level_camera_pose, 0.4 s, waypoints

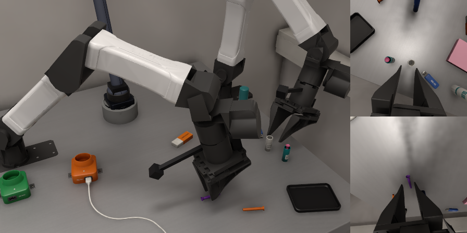R 72 622 585, 27 96 7, -40 4 92, 28. L 249 605 760, -33 89 -32, -62 5 78, 34. Camera 1495, 0 58 81, 100 1 0
R518655396527596507460504592028 L562651440467589468438505578034

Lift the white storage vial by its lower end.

R519658396 L559656439465589469438503578034
